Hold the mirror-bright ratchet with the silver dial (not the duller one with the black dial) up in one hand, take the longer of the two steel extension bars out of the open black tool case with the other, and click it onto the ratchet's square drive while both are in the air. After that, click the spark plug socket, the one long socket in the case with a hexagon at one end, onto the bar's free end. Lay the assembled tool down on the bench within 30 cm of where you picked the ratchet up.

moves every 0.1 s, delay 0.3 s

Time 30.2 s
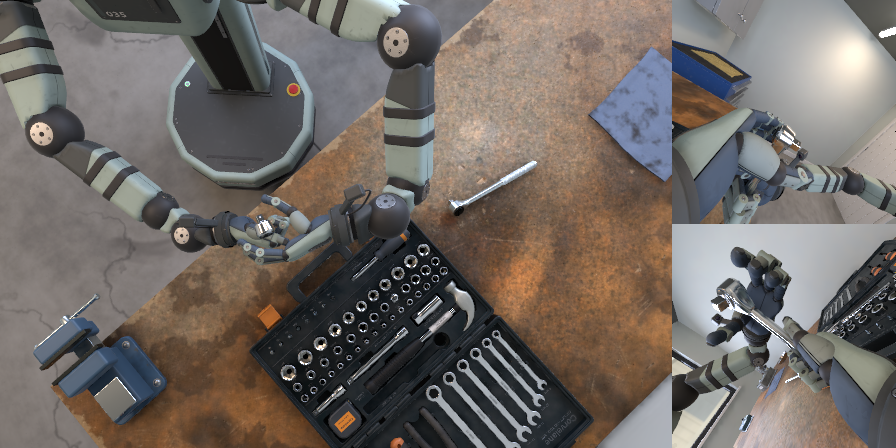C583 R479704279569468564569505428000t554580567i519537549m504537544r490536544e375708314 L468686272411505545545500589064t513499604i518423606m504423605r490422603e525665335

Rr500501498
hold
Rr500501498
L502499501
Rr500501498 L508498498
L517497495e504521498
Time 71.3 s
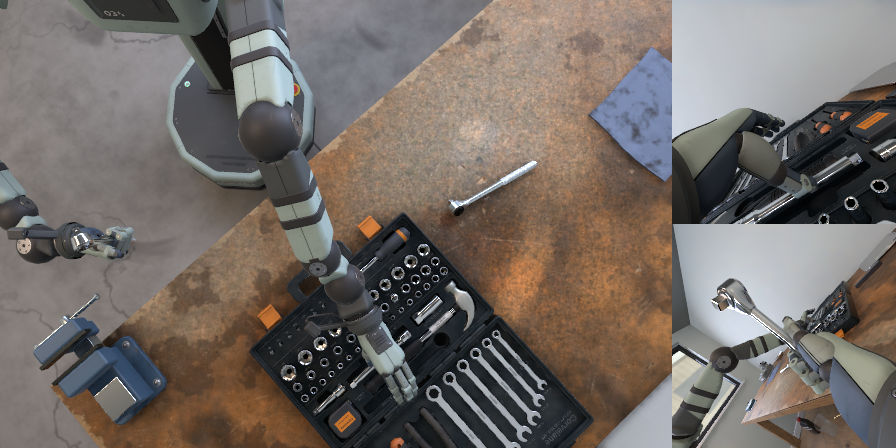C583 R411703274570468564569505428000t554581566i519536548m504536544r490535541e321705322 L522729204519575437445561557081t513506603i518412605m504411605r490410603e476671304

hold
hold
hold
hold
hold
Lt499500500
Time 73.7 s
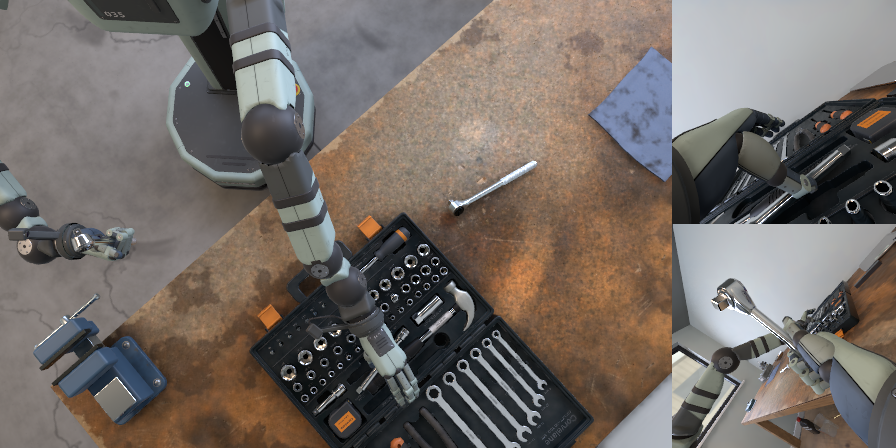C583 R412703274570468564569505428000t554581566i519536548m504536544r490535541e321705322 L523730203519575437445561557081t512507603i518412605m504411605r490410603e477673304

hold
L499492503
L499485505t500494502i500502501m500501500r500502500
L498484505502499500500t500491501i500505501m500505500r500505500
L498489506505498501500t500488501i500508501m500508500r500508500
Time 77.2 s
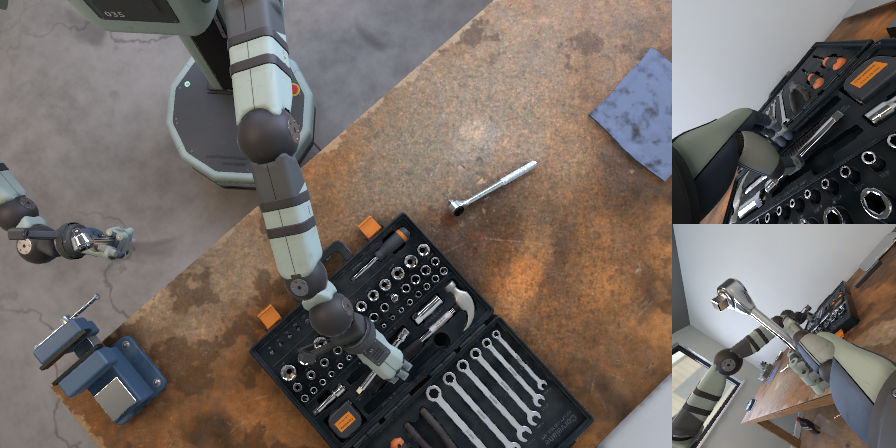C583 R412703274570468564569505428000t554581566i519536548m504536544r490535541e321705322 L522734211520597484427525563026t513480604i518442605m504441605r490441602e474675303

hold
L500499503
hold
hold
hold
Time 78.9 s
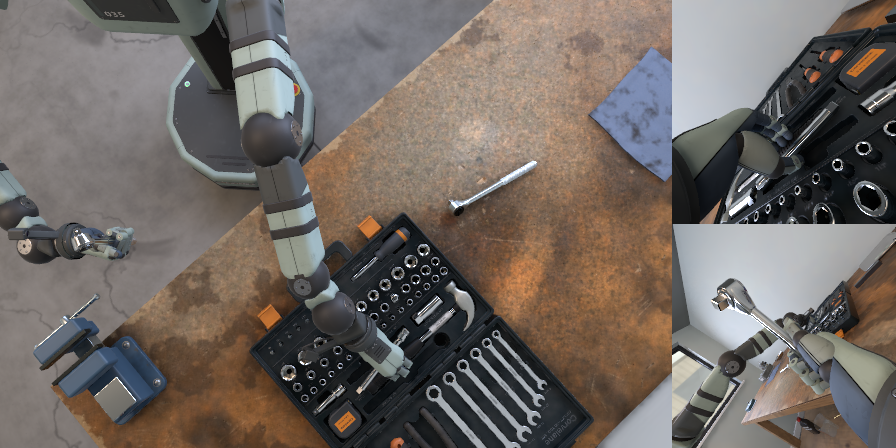C583 R412703274570468564569505428000t554581566i519536548m504536544r490535541e321705322 L523737211520597484426525563024t513479604i518441605m504442605r490441602e475679303

Lt500496500i500503500m500504500r500504500
L498500504m500505500r500505500
L497500505t500496500i500504500m500505500r500505500
L497501505t500496500i500504500m500505500r500505500
L497501504t500496500m500505500r500505500
L498501504t500496500i500505500m500505500r500505500
L498501504t500496500i500505500m500501500r500505500
L497500504t500502500i500504500r499500500
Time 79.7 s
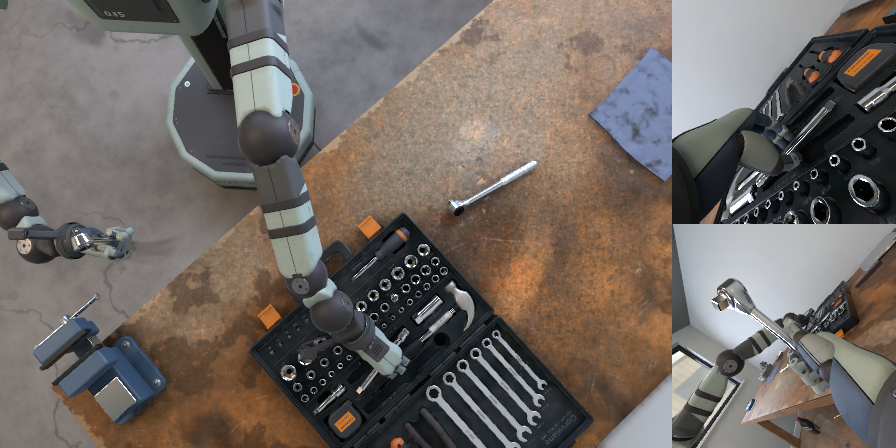C583 R411703274570468564569505428000t554581566i519536548m504536544r490535541e321705322 L522737212520597484427526563015t513473604i518444605m504448605r490448602e474677303

Lt499500500i500502500m500502499r500501499
Lt500496499i499503499m500504499r500503499
Lt500491497i499506498m500506498r501504499
Lt501487496i499508497m500506498
Lm500506497r501504498
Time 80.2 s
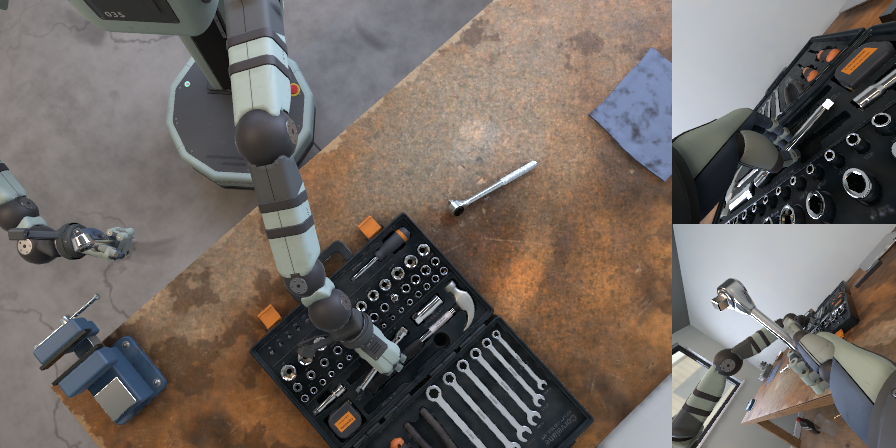C583 R412703274570468564569505428000t554581566i519536548m504536544r490535541e321705322 L521738212520597484426525563009t513470604i518448606m504449606r489449603e473676303

Lm500507497
L499499503
Lr500503499
hold
hold
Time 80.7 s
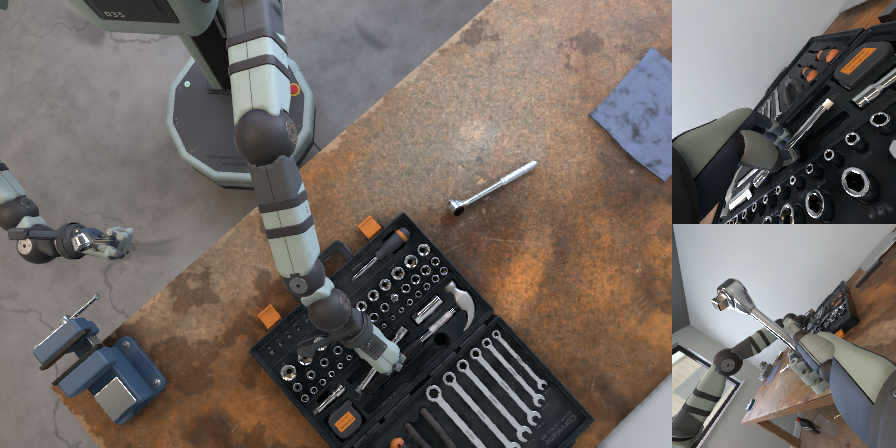C583 R412703274570468564569505428000t554581566i519536548m504536544r490535541e321705322 L521738213520597484427525563007t513469604i517449605m503450605r490450602e473676303

L499497503
L499495503
L499491503
L499488503
L499486503
L499485503t500487495i500508497m501504498r500501500
L499486502
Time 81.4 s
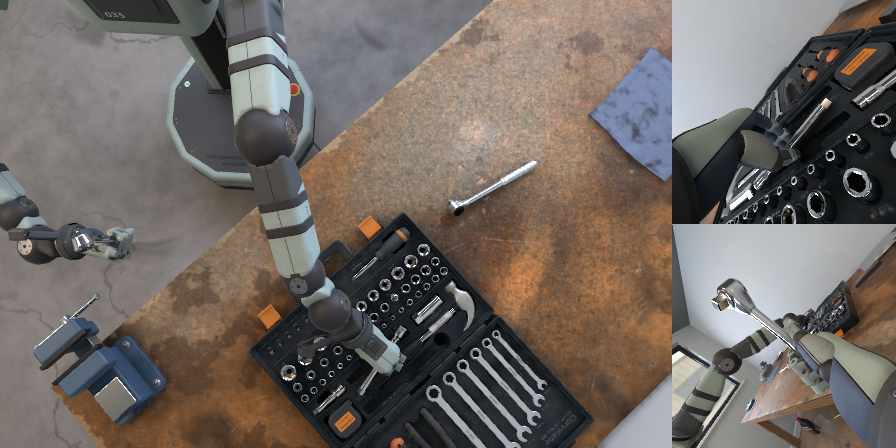C583 R412703274570468564569505428000t554581566i519536548m504536544r490535541e321705322 L521736213519597484426525563006t514469604i517449605m503451605r490452602e473673303

L500489502
L500493502
hold
hold
hold
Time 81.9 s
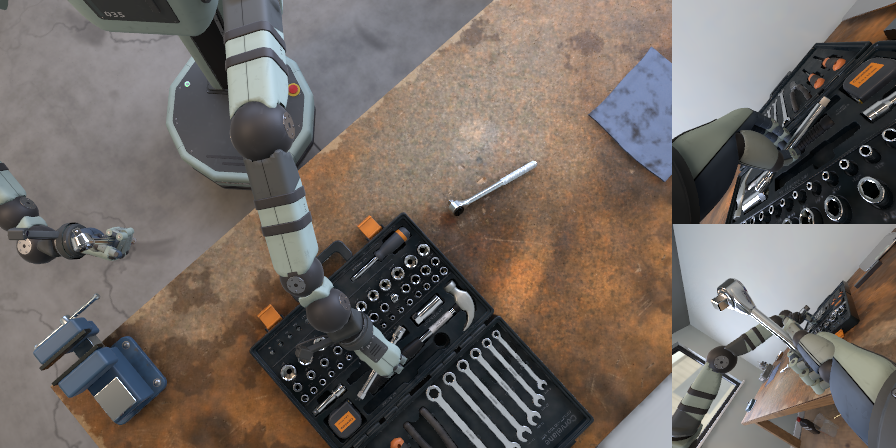C583 R412703274570468564569505428000t554581566i519536548m504536544r490535541e321705322 L521731213520597484426525563006t514469604i517450605m504451605r489452602e473670304

Lt499487495i500507498
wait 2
R492499504 L497494509501503500500
R483499506 L493489516501508500500
R476498508 L487482525502515500500
R473498508 L482481534503520500500
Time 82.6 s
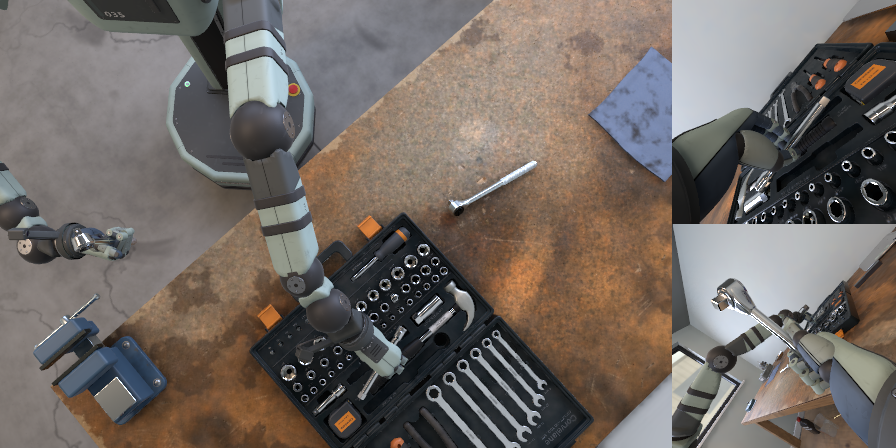C583 R411703274570468564569505428000t554581566i519536548m504536544r490535541e321705323 L521731213520597484427525563006t513469604i518449605m504451605r489452602e473668304

R476498508 L480486540504523500500
R482499506 L480494542504525500500
R490499503 L480499543504526500500
L480501544505527500500t499494497i500505498r500502499
L481502545505527500500t499496498
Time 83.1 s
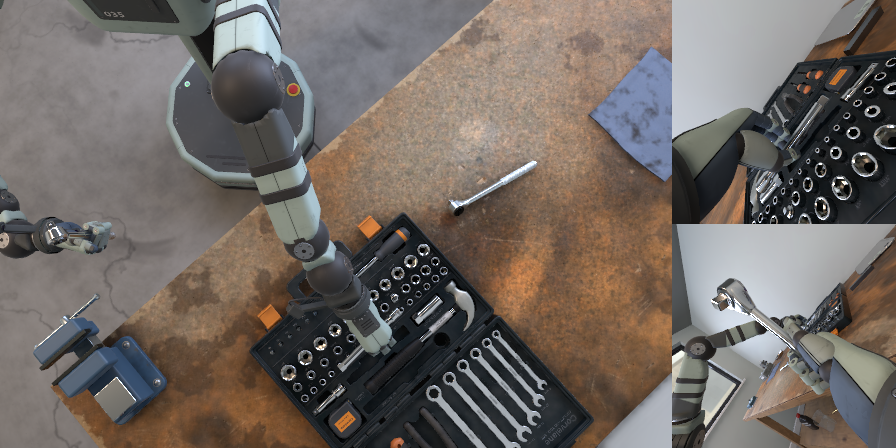C583 R400703277570468564569505428000t554581566i519536548m504536544r490535541e313704328 L513724229514598484450521584003t513467604i517451605m504452605r489452602e473642315

L481501545505526500500t500496499m500501500
L480501545505527500500
L480502545505527500500
L480503545505527500500t500495498m500502500
L481503544505527500500
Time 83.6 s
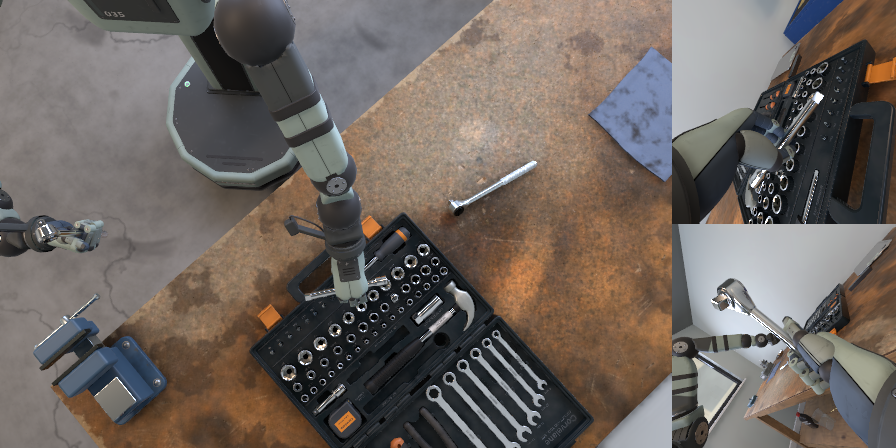C583 R398703277570468564569505428000t554581566i519536548m504536544r490535541e313704328 L503724251507599486494514599000t512463602i518454604m504455604r489453601e478629326

L481503544505527500500i500504499
L481504544505527500500t501494498
L481509542505525500500
L483514539505523500500i499505498
L485520534505521500500m500502499
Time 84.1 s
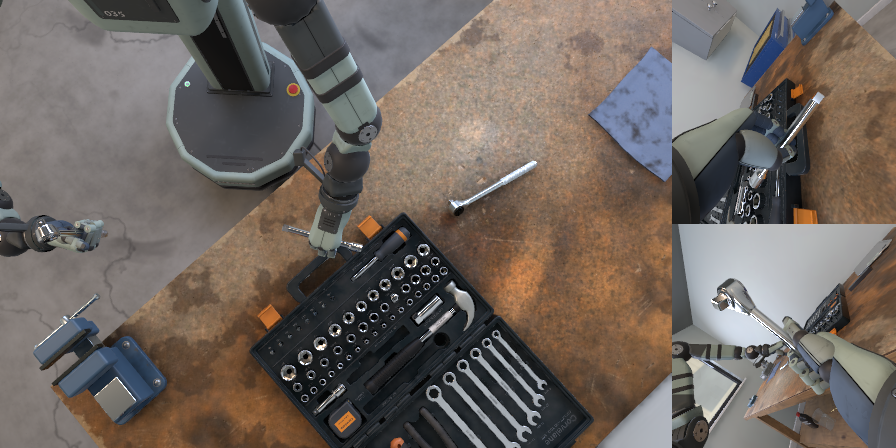C583 R398703277570468564569505428000t554581566i519536548m504536544r490535541e313704328 L492726274501600492541507591000t512463602i518454604m504456604r489453601e485625334

L487523530504518500500r500502499
L488523528503516501500
L488522527503515501500
L490518522502513500500
L493513516502509500500r501500500
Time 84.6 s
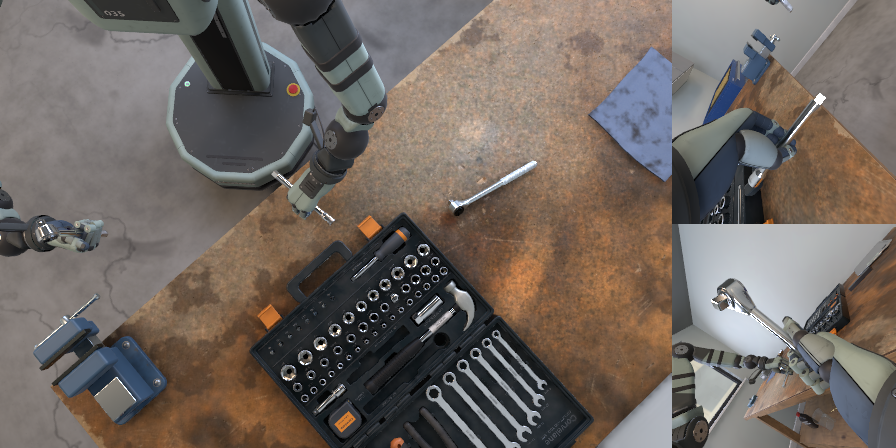C583 R398703277570468564569505428000t554581566i519536548m504536544r490535541e313704328 L483735292499600499572502569000t512462602i517454604m504456604r489454601e490629331

L496506509501505500500
hold
hold
hold
hold
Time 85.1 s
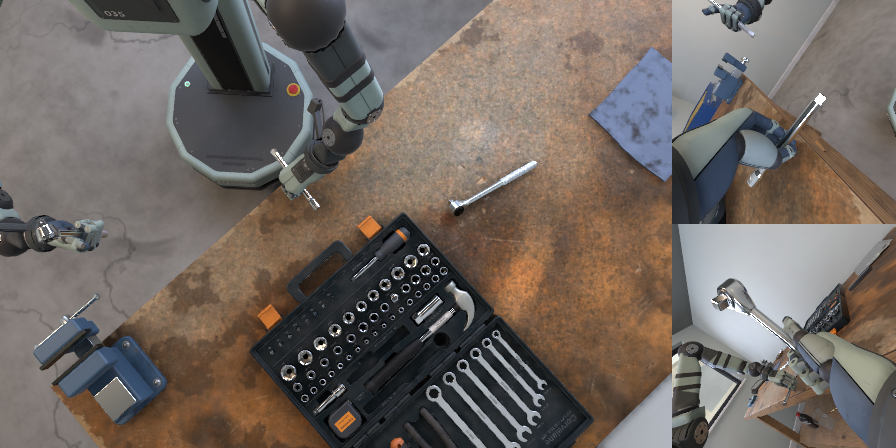C583 R398703277570468564569505428000t554581566i519536548m504536544r490535541e313704328 L479742300498600502583501556000t512462602i517454604m504456604r490454601e491632328

hold
L501499500
hold
hold
Lt501495498
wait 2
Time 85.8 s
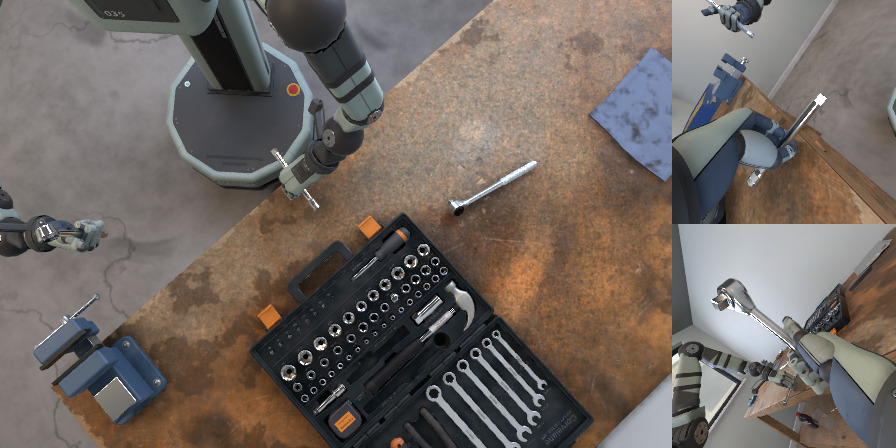C583 R398703277570468564569505428000t554581566i519536548m504536544r490535541e313704328 L480742300498600502583501556000t512463602i517454604m504456604r490454601e491632328

L499500501t502494498
L499502501
L500503501
L500504501
L500503501
L500499501
Lt501495498
Lt501492497
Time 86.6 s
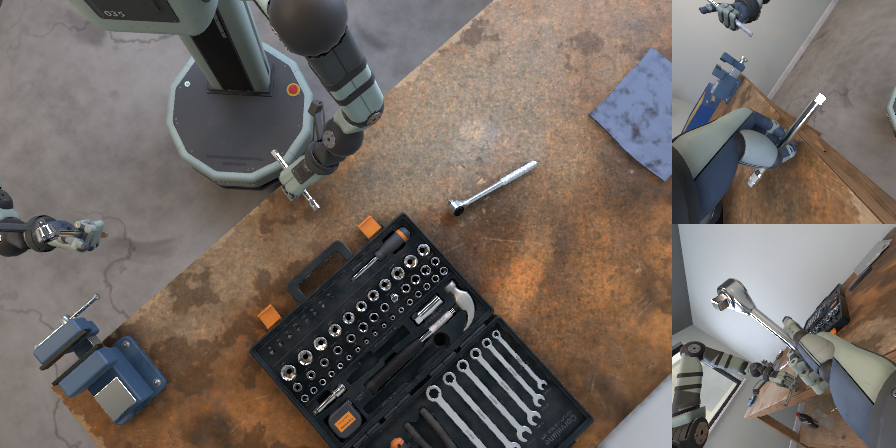C583 R398703277570468564569505428000t554581566i519536548m504536544r490535541e313704328 L480744300498600502583501556000t513462603i517454604m504457604r490454601e492634327

Li500504499
hold
Lr499501500
hold
Lt501496499i500502500m500501500r500501500
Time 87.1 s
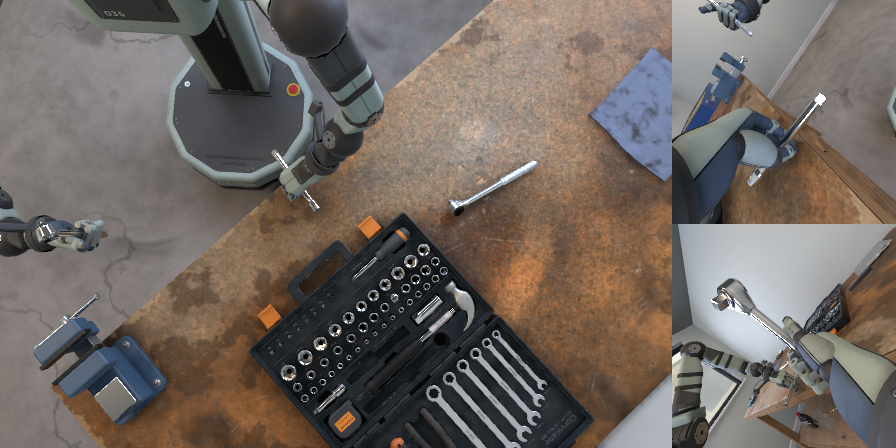C583 R398703277570468564569505428000t554581566i519536548m504536544r490535541e313704328 L480744300498600502583501556000t513462602i517454604m504456604r490454601e492634327

Lt501500500i499500500m500501500r501500500
Lt500501500i500499500m500499500r501499500
Lr500498500
Lt500501500i500499500m500498500
Lt500501500i500498500m500498500r500498500
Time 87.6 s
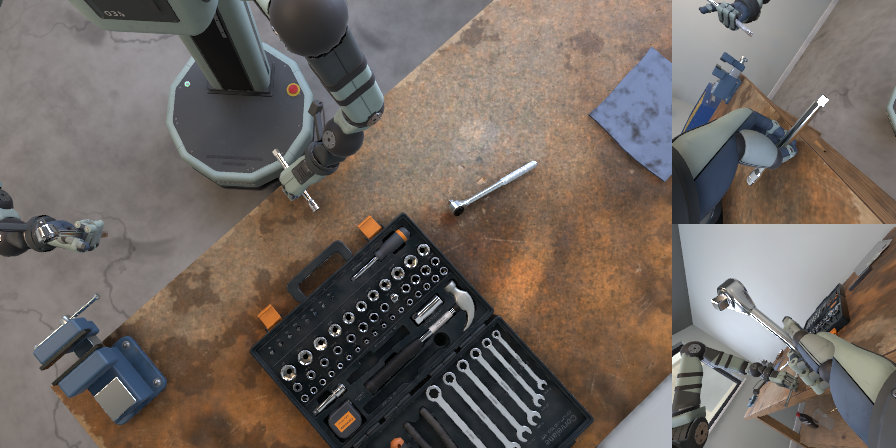C583 R398703277570468564569505428000t554581566i519536548m504536544r490535541e313704328 L480744300498600502583501556000t513464603i517454604m504456604r490453601e492634327

Lt500502500i500497500m500498500r500498500
hold
Li500498500
Lr500501500
Lt500503500i500497500m500498500r500499500
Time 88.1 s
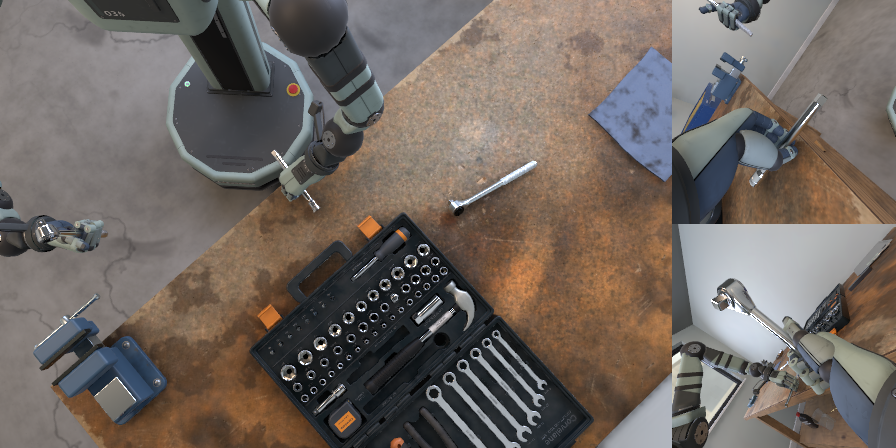C583 R398703277570468564569505428000t554581566i519536548m504536544r490535541e313704328 L480744300498600502583501556000t513465603i517451604m504453604r490450602e492634327

Lt500501500i500499500m500499500r500500499
Lt500506500i500496500m500495500r500497500
Lt500508501i500495501m500494501
Lt500510501i501494501m500493501r500497501
Lt500508501i501495501m500495501
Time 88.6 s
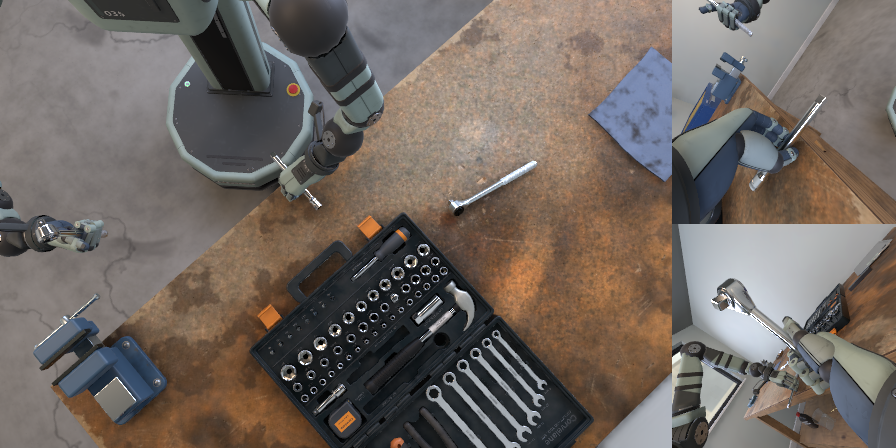C583 R398703277570468564569505428000t554581566i519536548m504536544r490535541e313704328 L480744300498600502583501556005t513468603i517448604m504451604r490449601e492634327

Lt500504501i500498501m500497501
Lt500500501m500499500
Lt501490498i499505499m500503499
Lt502479493i499511497m500506498
Lt503474489i499514495m500508497
Lt502486495i500509497m500505499r500503500
